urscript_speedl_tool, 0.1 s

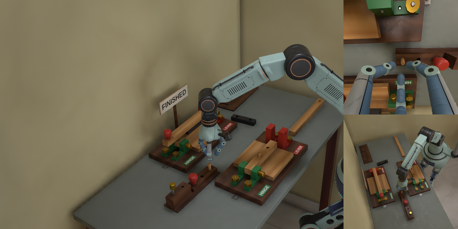R 62 1051 1380, 1 100 0, -94 1 -33, 27, tips 0 -21 146, 19 11 147, -18 11 147. Base. Camera 1150, -5 52 85, 100 9 0

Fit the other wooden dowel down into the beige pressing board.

speedl(in_tool([-0.002, 0.016, 0.059, 0.00, 0.00, 0.00]), a=5)
rq_move(208)
set_thumb([0.000, 0.000, 0.000])
set_index([0.000, 0.000, 0.000])
set_middle([0.000, 0.000, 0.000])
set_base([0.000, 0.000, 0.00])
